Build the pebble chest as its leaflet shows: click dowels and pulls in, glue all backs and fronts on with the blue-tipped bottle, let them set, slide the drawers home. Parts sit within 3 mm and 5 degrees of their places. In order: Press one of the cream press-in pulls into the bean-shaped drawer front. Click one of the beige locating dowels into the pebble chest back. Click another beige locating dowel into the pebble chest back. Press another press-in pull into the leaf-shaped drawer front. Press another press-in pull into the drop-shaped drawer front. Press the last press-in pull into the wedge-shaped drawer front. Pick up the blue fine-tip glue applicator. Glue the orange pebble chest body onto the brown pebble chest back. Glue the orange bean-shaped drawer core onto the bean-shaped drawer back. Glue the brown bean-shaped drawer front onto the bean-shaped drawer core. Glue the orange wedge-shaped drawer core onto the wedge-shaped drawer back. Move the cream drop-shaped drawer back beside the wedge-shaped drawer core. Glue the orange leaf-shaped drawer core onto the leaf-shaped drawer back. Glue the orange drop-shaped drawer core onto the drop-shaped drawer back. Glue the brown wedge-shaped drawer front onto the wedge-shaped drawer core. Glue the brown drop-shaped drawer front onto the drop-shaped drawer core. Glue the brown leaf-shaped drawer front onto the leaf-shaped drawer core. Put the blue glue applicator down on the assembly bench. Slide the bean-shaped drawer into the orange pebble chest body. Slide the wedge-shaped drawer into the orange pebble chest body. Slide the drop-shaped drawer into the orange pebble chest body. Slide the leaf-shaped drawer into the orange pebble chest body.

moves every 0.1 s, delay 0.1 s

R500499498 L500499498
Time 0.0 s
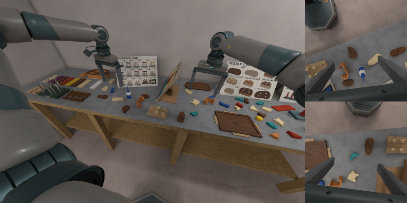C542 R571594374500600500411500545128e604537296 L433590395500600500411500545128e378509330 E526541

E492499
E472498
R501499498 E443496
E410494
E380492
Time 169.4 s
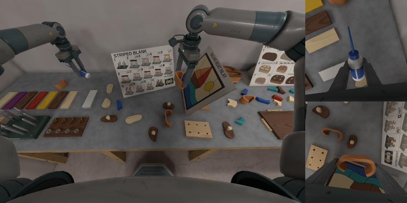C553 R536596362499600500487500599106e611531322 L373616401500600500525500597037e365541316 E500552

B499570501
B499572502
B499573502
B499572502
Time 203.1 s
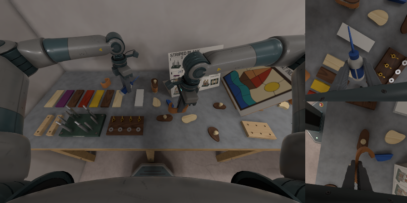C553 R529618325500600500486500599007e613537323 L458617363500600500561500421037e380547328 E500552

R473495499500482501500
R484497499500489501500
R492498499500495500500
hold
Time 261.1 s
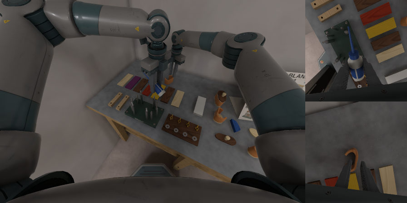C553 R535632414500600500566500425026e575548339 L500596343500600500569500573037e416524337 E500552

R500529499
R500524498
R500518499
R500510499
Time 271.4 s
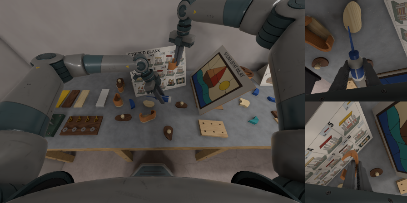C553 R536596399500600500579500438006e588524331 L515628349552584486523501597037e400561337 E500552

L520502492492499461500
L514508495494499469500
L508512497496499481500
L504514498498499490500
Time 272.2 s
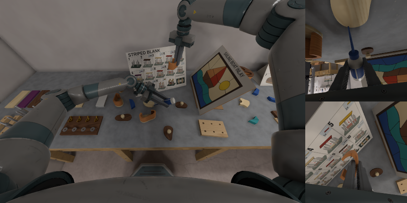C553 R536596399500600500579500438006e588524332 L522633347584550480523501597037e389595323 E500552

L504499513
L501497515
L495496515
L490496514
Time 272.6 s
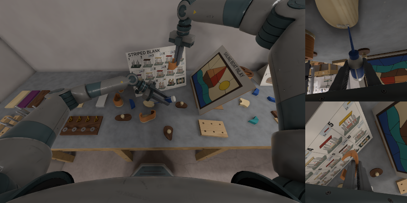C553 R536596399500600500579500438006e588524332 L523633352584550479523501597037e392595324 E500552

L486498511
L484501507
L484502505
L483501504
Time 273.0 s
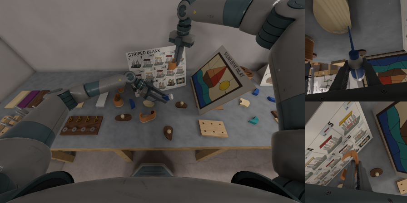C553 R536596399500600500579500438006e588524332 L519633355584550480523501597037e391595324 E500552

L482500504
L482499504
L482498503
L483497501
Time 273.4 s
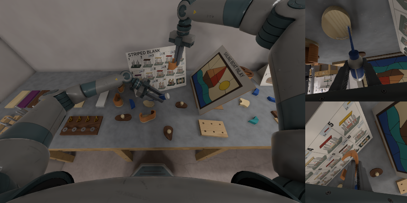C553 R536596399500600500579500438006e588524332 L514633357584550480523501597037e387595322 E500552

L482496497
L482497493
L486499489
L491501488
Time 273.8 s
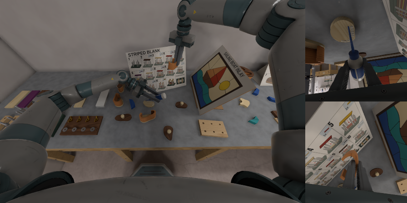C553 R536596399500600500579500438006e588524331 L508632357584550480523501597037e383594320 E500552

L498501486
R500499499 L503501485
L506500484
L507499485
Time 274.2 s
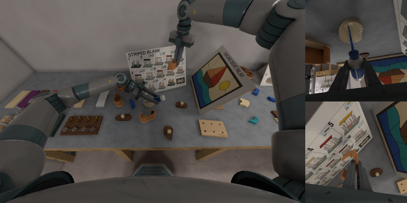C553 R536596399500600500579500438006e588524332 L507633352584550480523501597037e380594318 E500552

L506499489
hold
hold
L501499498500500499500
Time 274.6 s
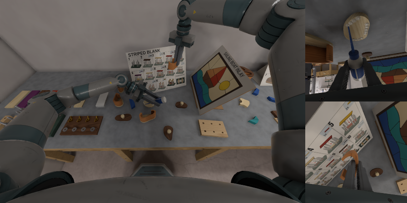C553 R536596399500600500579500438006e588524332 L509633350584550480523501597037e380594318 E500552

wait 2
R496503493500493500500 L500487499
R491508488500485500500 L499475496501501501500
R484515479500473500500 L492462484503506508500
R479520473500464500500 L483458468506513518500
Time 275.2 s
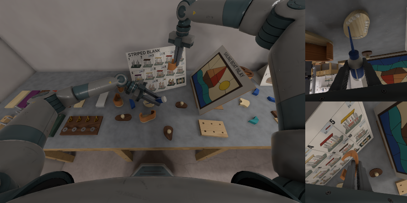C553 R535597398501600500582499443006e588525332 L509630349584550480523501597037e379593318 E500552

R475524468500456500500e502511502 L473463452510519527500
R473527465500453501500e501513503 L464470442513524534500
R472528464500451501500 L459476438517526537500
R472529463499450501500 L456477438520528538500
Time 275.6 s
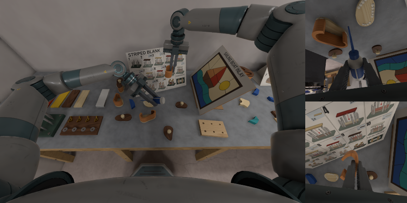C553 R527604390501600500598499483006e590527332 L502619337567569473539499592037e378574324 E500552

R472528464500450501500 L456478440523528536500
R471528464499450500500 L458477444524527534500
R471528464500450500500 L462479451524524529500e539430515
R471528464500450500500 L467480459521520524500
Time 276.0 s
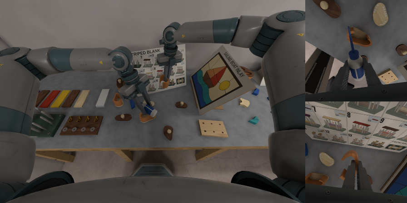C553 R518614379500600500593499537006e589532333 L489612319528594479564498576037e385550331 E500552

R471528464500451501500 L475485469517516517500
R472527466500452501500e486518507 L482489478512511512500
R475524469499458501500e486514506 L490494487507507507500
R479520474499464500500e487511505
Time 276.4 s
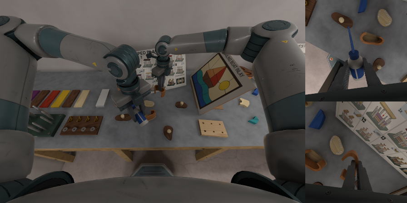C552 R509623368500600501560499580006e586538336 L479607308504600497578499562037e396533334 E500552

R484516480500473500500e490511504 L498498497
R489511485500480500500
R494506491
R497502495500494500500
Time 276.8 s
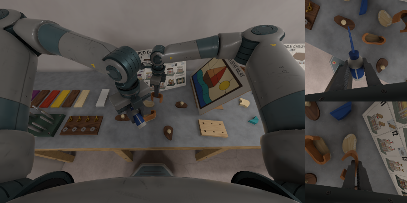C553 R503629361500600500530500595006e582541337 L478606307501600500580499560037e398531334 E500552

hold
hold
hold
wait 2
L501499499
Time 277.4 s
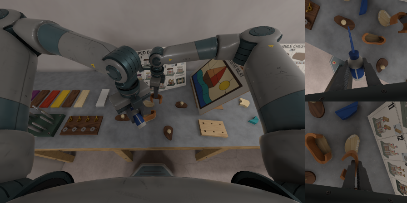C553 R502630360500600500525500597006e581542337 L478606307501600500580499560037e398531334 E500552

L502499498
hold
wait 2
L500499499
hold
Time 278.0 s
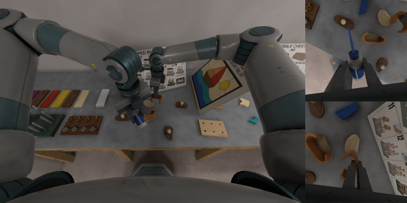C553 R502630360500600500525500597006e581542337 L479606306501600500580499560037e399531334 E500552

R499500499
R492502501
R483506503
R472509506
R467513507
R471516506
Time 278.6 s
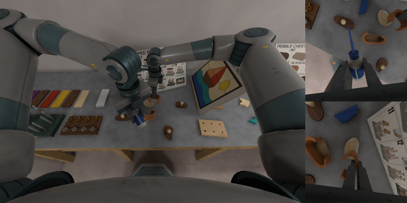C553 R498631361500600500525500597006e577543339 L478606306501600500580499560037e399531334 E500552

R480518504
R490518501
R496515500
R499511499
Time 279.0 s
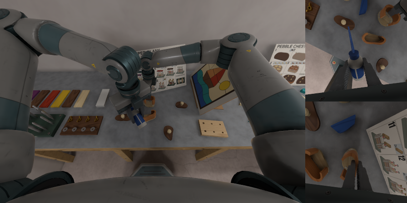C553 R490638363500600500525500597006e569548340 L479606306501600500580499560037e399531334 E500552

R500508499
hold
hold
hold
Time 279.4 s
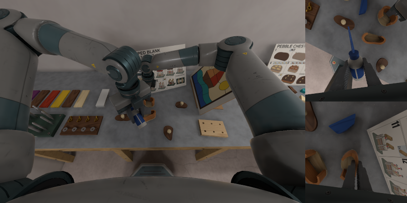C553 R490640363500600500525500597006e569550340 L479606306501600500580499560037e399531334 E500552

R501501499500500500516 L491495501
L480490503
L463483507
R499497499 L449478510
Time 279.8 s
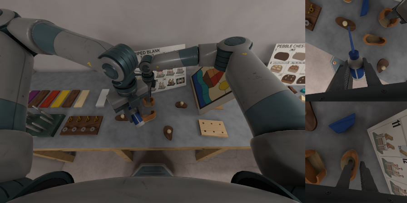C553 R490641363500600500525500597022e568550340 L475604307501600500580499560037e396530333 E500552

R499488499 L436478512
R499477498500499500500 L429480514
R494466494500493500500 L425485515e423510440
R488461488500485500500 L424488515e429513436
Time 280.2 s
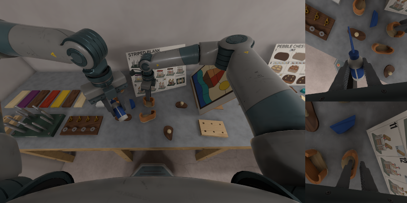C553 R490636363500600500523500597022e569547340 L453598313502600500580499560037e368531316 E500552

R478469479500473500500 L423492516e434517433
R469482472500463500500 L422496515e442520432
R464493467500456500500 L422498516
R461498466500454500514 L422499516
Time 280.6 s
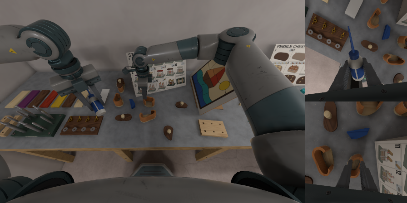C552 R483628358500600500495500600022e565543341 L432596318502600499580499560037e351536300 E500552

R461500465500453500500 L424499516
R461500465500453500500e462503500 L428499515
R461500465500452501500e461503499 L437499513
R461500465500453501500 L447499511
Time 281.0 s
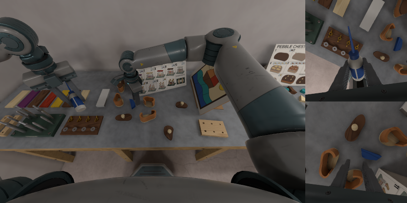C552 R470628347500600500446500584036e555544341 L408596323502600499580499560037e338542279 E500552

R462501466499454500500 L461499508
R463501467500456500500 L473499505
R468500471500460500500
R473500475500466500500 L494499501
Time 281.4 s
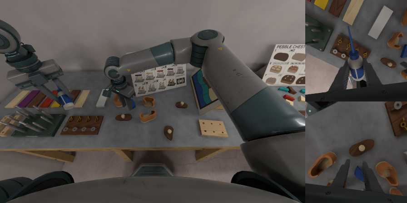C552 R458629337500600500412500548036e543545340 L395596326501600500580499560037e334545270 E500552

R480499481500475500500
R486499486500483500500
R492499492500490501500 L501498499
hold
